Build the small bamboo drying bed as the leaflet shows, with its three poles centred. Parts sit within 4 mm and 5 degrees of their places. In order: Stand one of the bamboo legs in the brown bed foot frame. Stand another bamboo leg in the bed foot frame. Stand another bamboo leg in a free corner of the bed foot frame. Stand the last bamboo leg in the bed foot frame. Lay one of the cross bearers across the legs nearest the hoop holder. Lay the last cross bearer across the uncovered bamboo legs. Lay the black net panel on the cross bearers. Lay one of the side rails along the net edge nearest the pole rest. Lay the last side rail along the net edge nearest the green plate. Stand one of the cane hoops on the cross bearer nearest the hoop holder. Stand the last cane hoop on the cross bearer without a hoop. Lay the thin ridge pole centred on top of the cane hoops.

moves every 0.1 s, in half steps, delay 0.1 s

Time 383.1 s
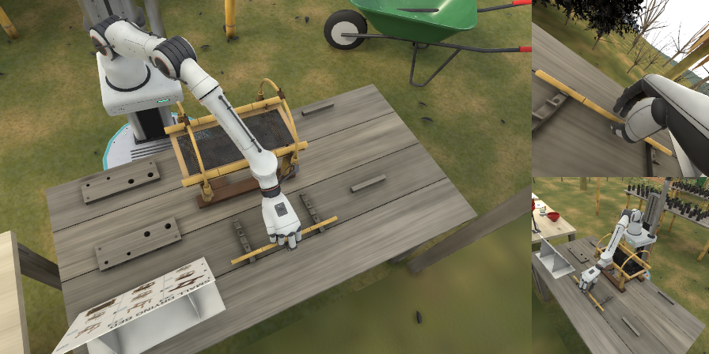C560 R537785354509598482541480411017t522548675i533588677m509586677r486557592l469556583e445673448

Rt499500501m500497501
R497500500t500502501i500496500m500495500l501500500
Rt500503501i500494500m500495500
Rt500504500i500494500m500495500
Rt500500499i500495500m500500499
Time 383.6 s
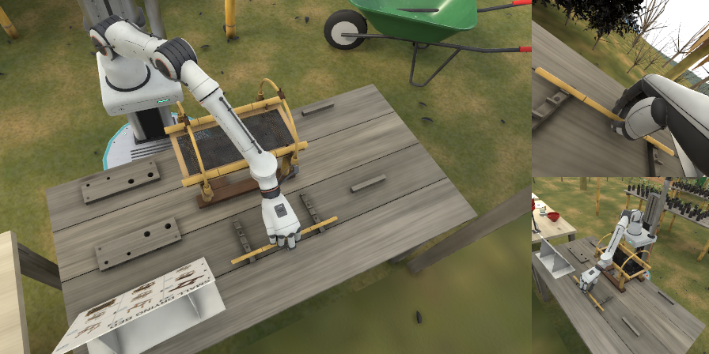C560 R537786353509598482541479411011t521549677i534582679m509581679r486557594l470556585e445674448

Rt500504499i500498499m500498499
Rt501514496i499495498m499493497r500500497l500500498
Rt502524493i498491496m499489496r500500496l500500496
R499494502t503528490i497487495m499487494r500500496l501501496
R499486502r500500496l501501496
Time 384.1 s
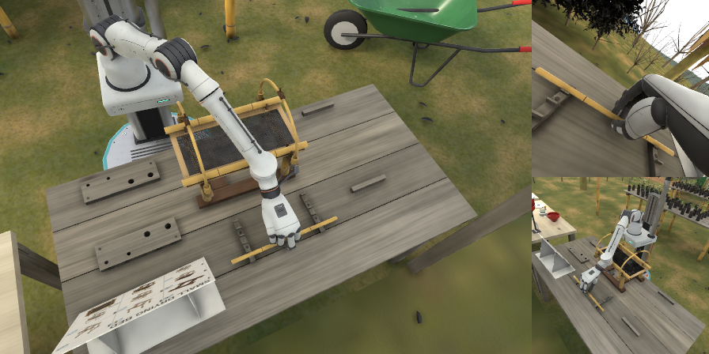C560 R537786353509598482541480411008t521551677i534580678m509580678r486557590l470556581e445674448

R498468503r500500496l501501496
R495446506m499487494r500500496
R489424514r500501496l500501497
R482410526498500499500r500501496l500501497
R476400537497500498500
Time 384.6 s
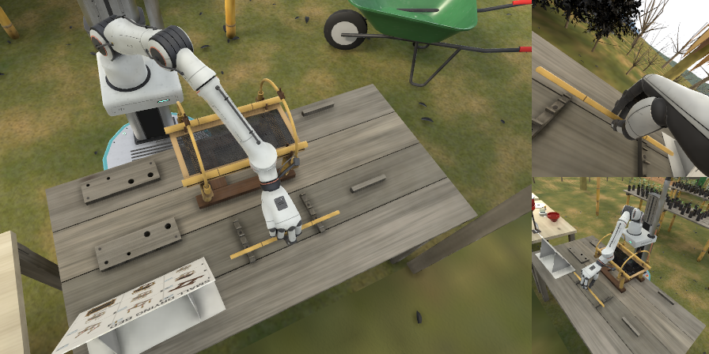C560 R535770356510598481541478411008t521551677i534580678m509580678r486558584l470558576e441661452

R470400545496500499500r499501497l500501497
R465406551497502500500
R463412553497502500500r499502498l500501498
R463414557496500499500
R460414560496500499500
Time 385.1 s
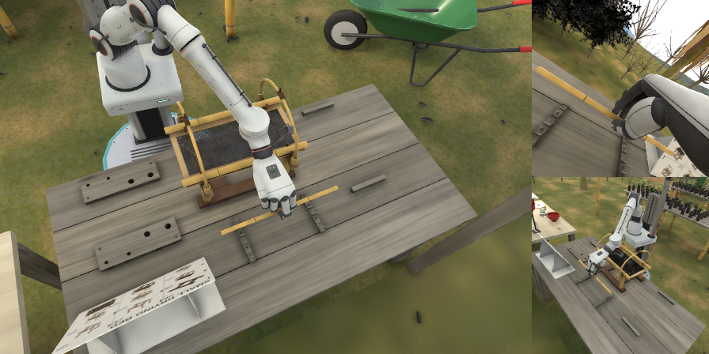C560 R526743371512596475540472413008t521551677i534580678m509580678r486560580l469559573e430638465

R459414562497502500500r500502499
R459418562497502500500
R459422562
R456422565497500500500
R456424565497500500500
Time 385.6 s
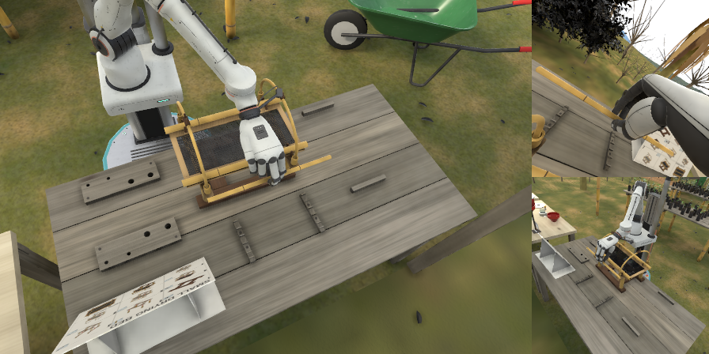C560 R516720388514594470539467414008t521551677i534580678m509580678r486561580l469559572e413622480

R457426568498502499500
R455426569498502499500
R455430569497500500500
R453430572497500500500
R453434572497502500500
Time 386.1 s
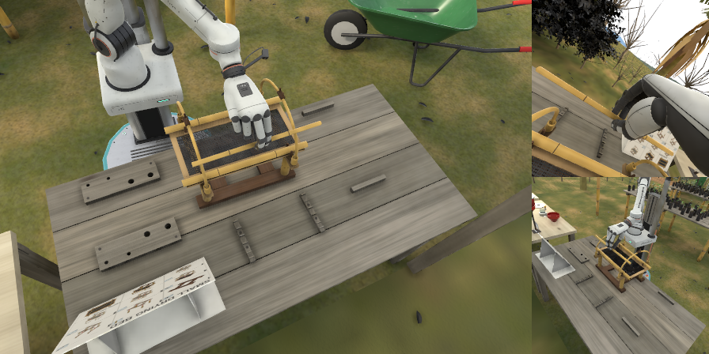C560 R506702405515593466537463415008t521551677i534580678m509580678r486561580l469559572e393614495

R452438574497502500500
R449444577497500500500
R447450580497500500500
R450464580497502500500
R457484568
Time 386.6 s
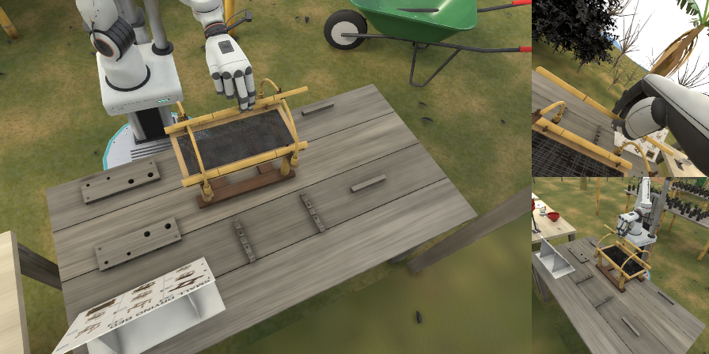C560 R493688426517591461535458417008t521551677i534580678m509580678r486561580l469559572e370613504

R470504545502500501500
R483518525502500501500
R490524515
R494524508
R496520502
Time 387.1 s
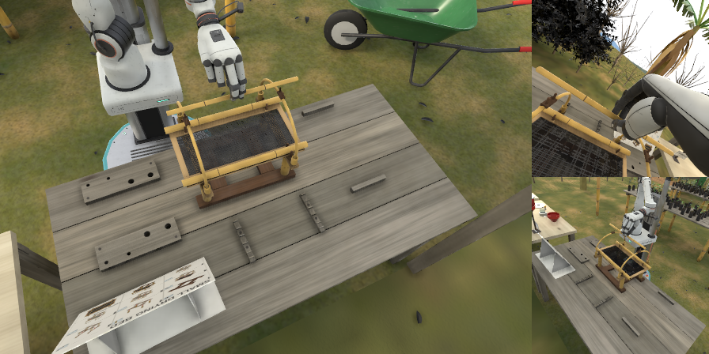C560 R488692434517591461535458417008t521551677i534580678m509580678r486561580l469559572e365614504

R497516500
hold
R497500500
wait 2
R497500500
R497506500
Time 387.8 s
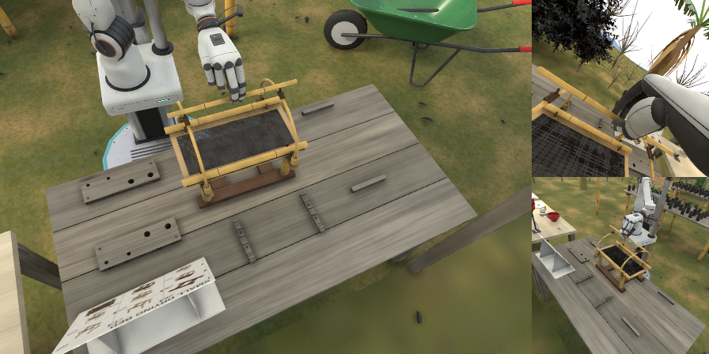C560 R488694434516591462535458416008t521551677i534580678m509580678r486561580l469559572e366614504

R497510500499500502500
R497510500
R497510500
R497510500
R498510499
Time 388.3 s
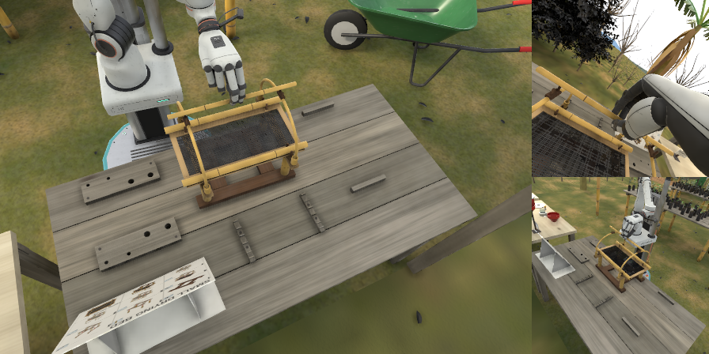C560 R488697434516591461536458417008t521551677i534580678m509580678r486561580l469559572e367614504

R498510499
R497510500
R497510500
R498510499
R498510499
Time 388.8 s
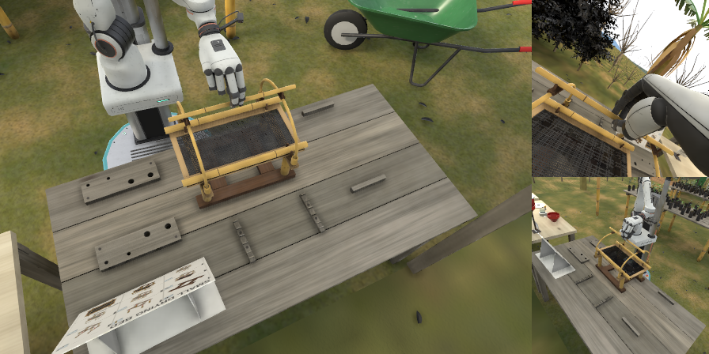C560 R488701434515591461536458417008t521551677i534580678m509580678r486561580l469559572e369613503

R497508500
R497508500
R497510500
hold
Rt502525491m498486493
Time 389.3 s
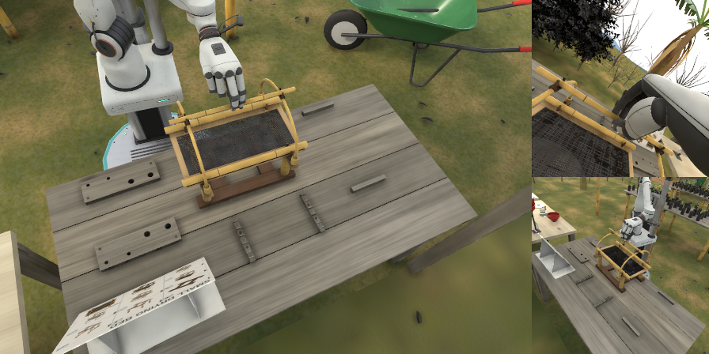C560 R488703434516591461536458417008t521551676i534580678m509580678r486561580l469559572e370613503

R498498499
hold
hold
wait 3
Rt502516495i499492497m500492496
R497496500t500503499i500499499m500498499
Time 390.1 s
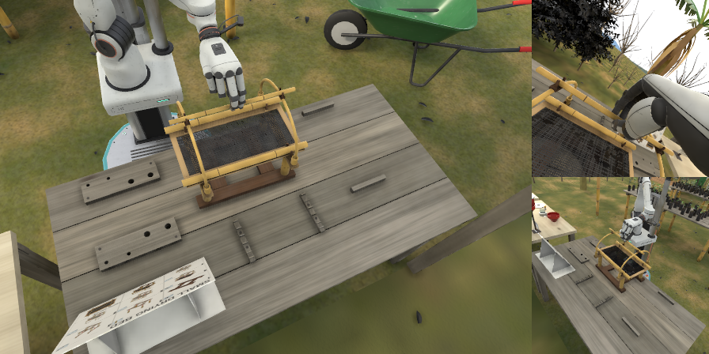C560 R488703434516591461536458417008t521551677i534580678m508580678r486561580l469559572e370613503

Rt500499500i500501500m500501500
Rt500499500i500502500m500501500
Rt500499500i500502500m500502500
Rt500498500i500502500m500502500
Rt500493499i500507500m500508499r500498503l501498503
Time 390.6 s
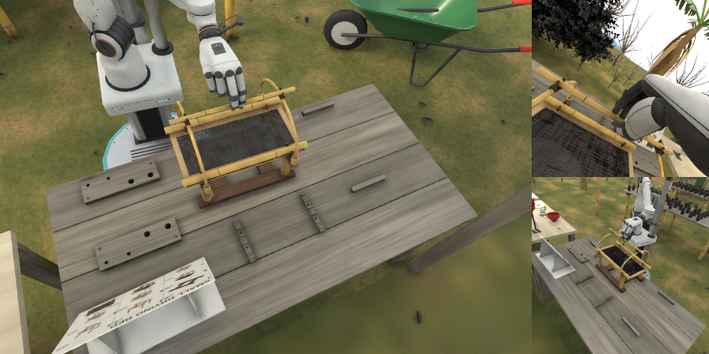C560 R488702434516591461536458417014t521548677i534583678m508583678r486561580l469559572e370613503

Rt500498500i500503500m500504500r500496505l500499505
R498490499t501497500i500504500m500505500r500497509l501496506
R498476499t501494500i500508500m500507500r500500506l501498507
R494458501t500488500i500513500m500513500r500500504l501499506
R489440504t500484500i500517500m501516500r500500503
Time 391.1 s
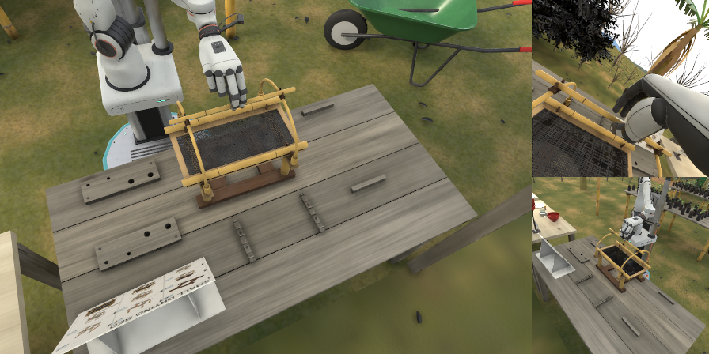C560 R488699434515591461536458417030t521541676i534592678m508592678r486558589l470555581e367614504

R483426509t500485500i500515500m501515500r500500503l500500503
R477416513r500500503
R469410516m500504500r500500503
R465412518
R465432518l501500500
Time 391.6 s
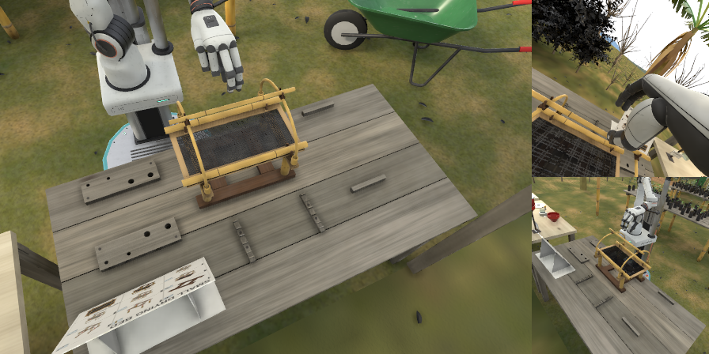C560 R483677438516591461536458417065t521524676i534610678m509610678r486557593l469555584e353617505

R473460515
R483482509
R492498504
R497508500
R498510499
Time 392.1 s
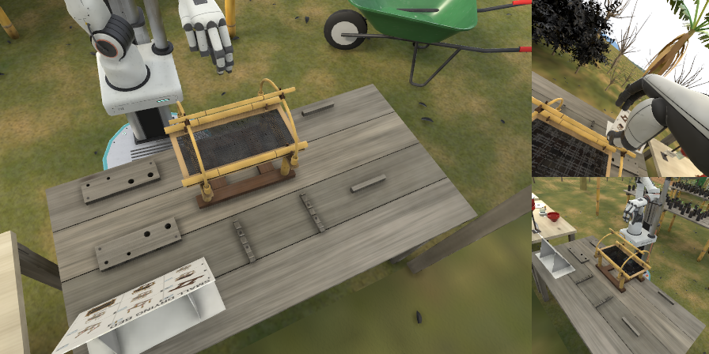C560 R478670441516591461536458417065t521523676i534610678m509610678r486558594l470555585e348618505

R498506499
hold
hold
hold
hold
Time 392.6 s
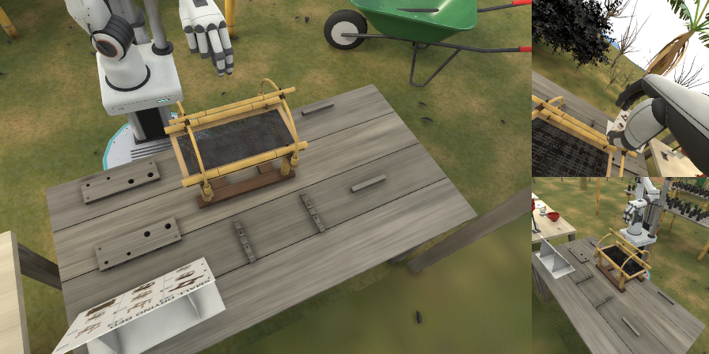C560 R478671441516591461536458417065t521523676i534610678m509610678r486558594l470555585e349618505

hold
hold
hold
hold
hold
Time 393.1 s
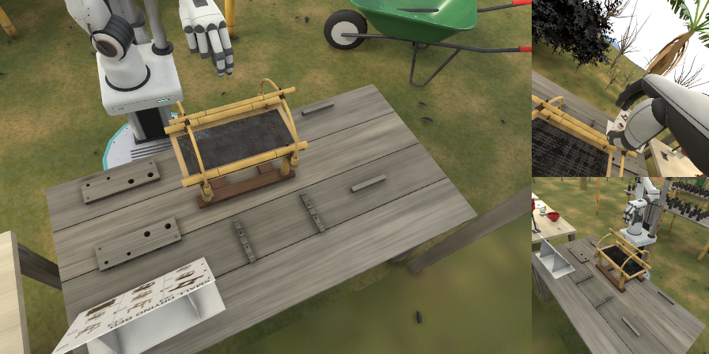C560 R478671441516591461536458417065t521523676i534610678m509610678r486558594l470555585e349618505

done
